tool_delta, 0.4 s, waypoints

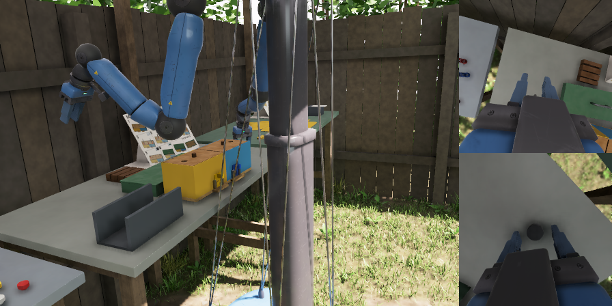R 38 481 1961, -9 98 19, 92 0 40, 64. L -535 162 1210, -49 85 21, 40 0 92, 32. Base. Camera 505, -1 25 97, 100 6 0

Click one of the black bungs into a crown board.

R500500500500500500460 L500500500 B500500500
